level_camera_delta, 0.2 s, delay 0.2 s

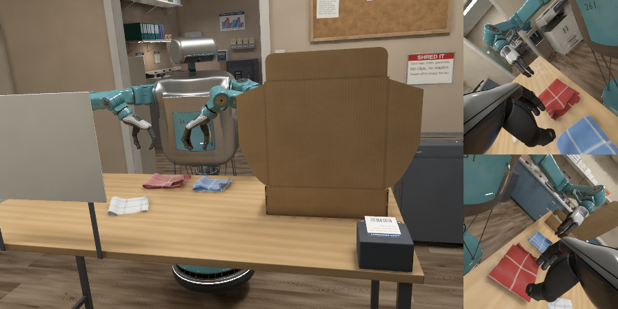R -385 374 1562, 0 100 0, 97 0 -23, 41, tips 15 19 124, 21 75 125, 4 75 125. L -159 373 1493, -1 100 0, 98 1 -19, 40, tips 15 -20 124, 21 -74 125, 4 -75 125. Base. Camera 536, -2 27 96, 100 7 0

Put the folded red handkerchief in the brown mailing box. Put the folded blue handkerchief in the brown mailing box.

R502516500500499499501t500499500i500500500m500499500 L499516501500501499499t500500500i500500500m500500500 B500500500
